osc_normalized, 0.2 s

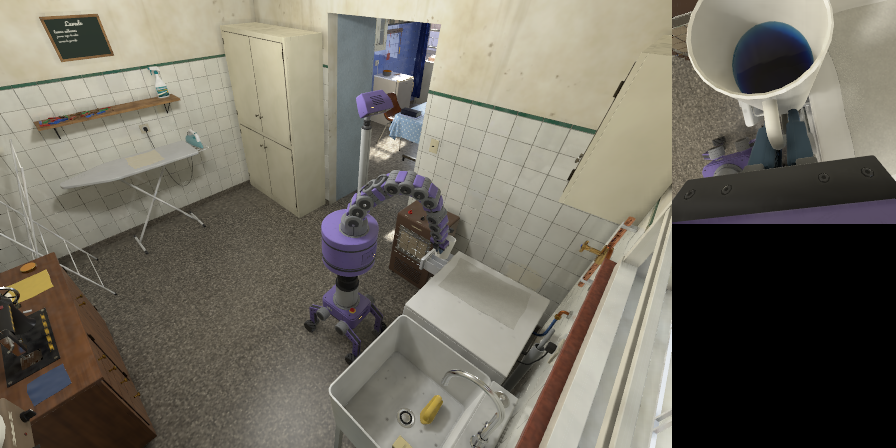R 457 306 957, 5 36 -93, 99 -13 0, 13. Base. Camera 858 -1122 2241, -51 59 -63, 76 66 1

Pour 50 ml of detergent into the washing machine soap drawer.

[-0.074, 0.049, -0.022, -0.140, 0.023, 0.048, 1.00, 0.000, 0.000, 0.000]
